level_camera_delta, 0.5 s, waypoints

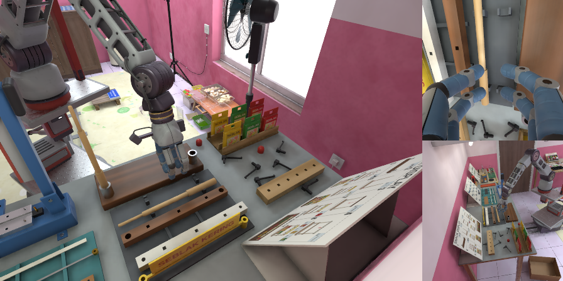R -97 477 447, 14 96 -23, -50 27 82, 21, tips 18 -19 147, 18 19 146, -18 19 146, -18 -18 147. Base. Camera 572, 1 64 77, 100 -1 0

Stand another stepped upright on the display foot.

R500532464498500500501t500499500i500500500m500501500r500498500 B500500500
